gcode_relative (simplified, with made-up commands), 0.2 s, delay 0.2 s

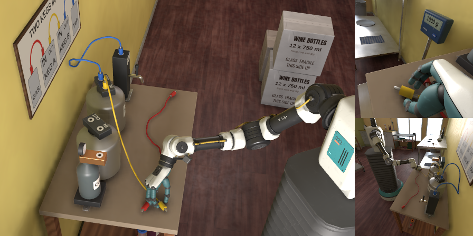R 527 -295 781, -1 46 -89, 96 25 12, 29, tips 15 25 124, 24 69 125, 6 69 125, -10 40 66, -21 39 60. Base. Camera 940 616 2163, -32 -65 -69, -92 38 7

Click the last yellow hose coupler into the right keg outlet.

G91 G1 X0.0 Y0.0 Z0.0 A0.0 B0.0 C0.0 S18.0
M100 (thumb) -0.7 1.3 0.0
M100 (index) 0.0 -2.6 0.0
M100 (middle) 0.0 -3.0 0.0
M100 (ring) 0.1 1.1 0.1
